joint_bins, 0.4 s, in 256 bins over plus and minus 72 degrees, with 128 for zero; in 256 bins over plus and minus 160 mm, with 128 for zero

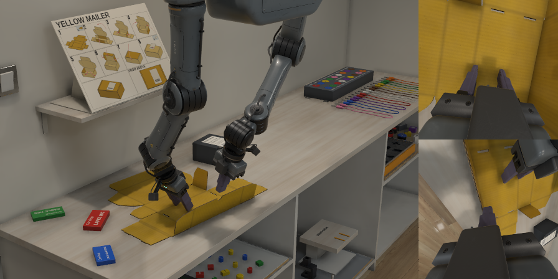R joints 21 15 -114 82 17 -67 8, 163 -10 100, 36 1 -93, 93 0 36, 0. L joints 0 -3 -9 44 -31 -36 -61, 288 40 20, 0 -47 -88, -100 0 0, 46. Torso joints 717. Base. Camera -1129 1363 969, 65 -67 -35, -72 -70 -1

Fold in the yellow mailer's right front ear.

117 157 148 149 101 138 131 164 128 128 128 127 128 128 128 126 129 128 128 128
